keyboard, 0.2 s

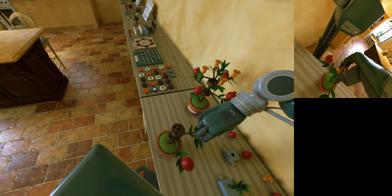R 201 375 122, -7 100 0, -92 -7 -39, 12, tips 15 32 124, 24 59 125, 6 59 125, -10 43 56, -22 42 51. Base. Camera 1597, 0 79 61, 100 0 0

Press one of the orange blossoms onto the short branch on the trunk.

> f2 x12
